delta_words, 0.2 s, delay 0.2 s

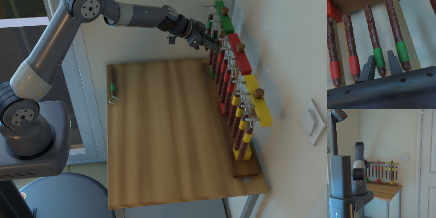R 195 839 1056, 82 57 9, -11 0 99, 29. Base. Camera 1078, 1 75 66, 100 -1 0

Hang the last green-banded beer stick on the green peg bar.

R left 34 up 9 near 3 tipaway 3 cw 3 tipleft 4
